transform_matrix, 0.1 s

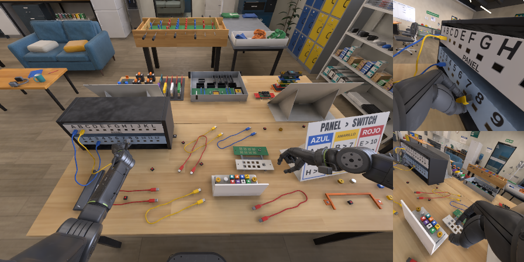R 414 -320 230, -11 33 -94, 95 33 0, 12, tips 13 22 105, 13 57 106, 5 36 62, -8 34 56, -18 33 50. L 629 373 85, 81 -13 -57, -15 -99 1, 7, tips 7 -21 106, 14 -45 106, 5 -37 55, -8 -35 49, -18 -35 45. Base. Head 0 48. Camera 132 -1 741, 67 0 -75, 0 -100 0
right matrix: -0.306 0.946 -0.110 0.414 0.888 0.325 0.325 -0.320 0.343 0.001 -0.939 0.230; gripper: 0.012; thumb: 0.013 0.022 0.105; index: 0.013 0.057 0.106; middle: 0.005 0.036 0.062; ring: -0.008 0.034 0.056; little: -0.018 0.033 0.050
left matrix: 0.569 -0.152 0.808 0.629 -0.082 -0.988 -0.128 0.373 0.818 0.007 -0.575 0.085; gripper: 0.007; thumb: 0.007 -0.021 0.106; index: 0.014 -0.045 0.106; middle: 0.005 -0.037 0.055; ring: -0.008 -0.035 0.049; little: -0.018 -0.035 0.045
base: 0.000 0.000 0.000
head: -0.001 0.839

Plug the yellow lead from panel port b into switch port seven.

right matrix: -0.306 0.946 -0.111 0.414 0.888 0.325 0.325 -0.320 0.343 0.001 -0.939 0.230; middle: 0.005 0.037 0.062; little: -0.017 0.033 0.049
left matrix: 0.569 -0.152 0.808 0.625 -0.082 -0.988 -0.128 0.373 0.818 0.007 -0.574 0.085; gripper: 0.014; thumb: 0.010 -0.017 0.105; index: 0.013 -0.057 0.106; middle: 0.005 -0.037 0.057; ring: -0.008 -0.035 0.051; little: -0.018 -0.035 0.046
